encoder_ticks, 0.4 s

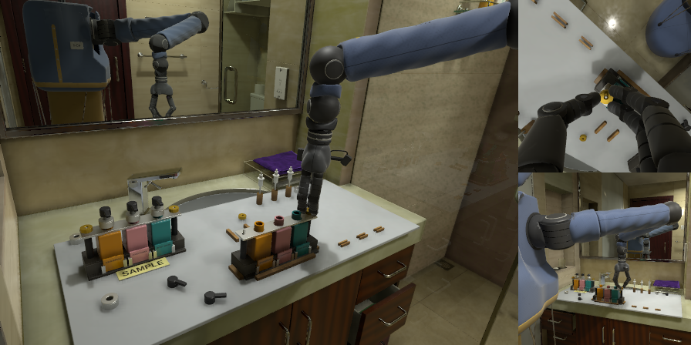R joints 111 59 -123 113 -73 4 24, 672 -424 945, 0 0 -100, -46 89 0, 12, tips 0 -18 176, 15 16 177, -15 16 178. Torso joints 733. Base. Camera 192 242 1348, 67 -65 -37, -68 -73 6
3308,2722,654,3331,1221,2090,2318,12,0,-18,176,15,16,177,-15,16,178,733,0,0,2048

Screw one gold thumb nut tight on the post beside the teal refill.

3281,2733,692,3334,1201,2079,2832,0,0,-13,174,15,12,176,-15,14,177,732,0,0,2048
